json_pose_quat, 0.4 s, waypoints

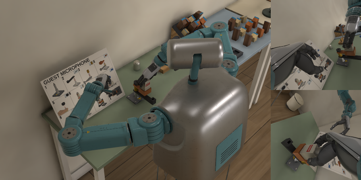R 457 -109 168, 40 -1 -92, 2 100 -1, 51, tips 15 14 124, 24 79 125, 7 80 126. L 507 98 223, 9 -45 -89, -75 56 -36, 37, tips 15 -20 125, 24 -73 125, 6 -73 125. Base. Camera -507 873 1379, 53 -50 -68, -69 -72 0
{"right": {"position": [0.457, -0.109, 0.168], "rotation": [0.205, 0.010, 0.979, -0.005], "gripper": 0.051, "thumb": [0.015, 0.014, 0.124], "index": [0.024, 0.079, 0.125], "middle": [0.007, 0.080, 0.126]}, "left": {"position": [0.507, 0.098, 0.223], "rotation": [0.053, 0.412, -0.880, 0.228], "gripper": 0.037, "thumb": [0.015, -0.020, 0.125], "index": [0.024, -0.073, 0.125], "middle": [0.006, -0.073, 0.125]}, "base": [0.000, 0.000, 0.000]}

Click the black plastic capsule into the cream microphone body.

{"right": {"position": [0.457, -0.109, 0.193], "gripper": 0.044, "thumb": [0.015, 0.019, 0.124], "index": [0.023, 0.075, 0.125], "middle": [0.007, 0.076, 0.126]}, "left": {"index": [0.023, -0.072, 0.125]}}
